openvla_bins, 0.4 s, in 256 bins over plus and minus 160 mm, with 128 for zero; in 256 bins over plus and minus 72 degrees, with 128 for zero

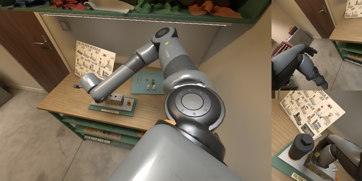R -200 18 664, -1 67 74, 16 -73 66, 14, tips 17 31 122, 25 59 123, 6 64 124, -13 40 63. L -548 211 305, 0 67 74, 74 50 -45, 96, tips 17 13 122, 29 -106 123, 6 -107 125, -18 -107 121. Base. Head -48 48. Camera 623, 0 -67 -74

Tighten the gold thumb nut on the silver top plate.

129 128 128 128 170 174 0 129 131 126 128 126 127 128 124 126 128 128 126 128 127 128 128 128 128 255 128 128 128 128 128 128 128 128 128 128 128 128 128 128 128 128 128
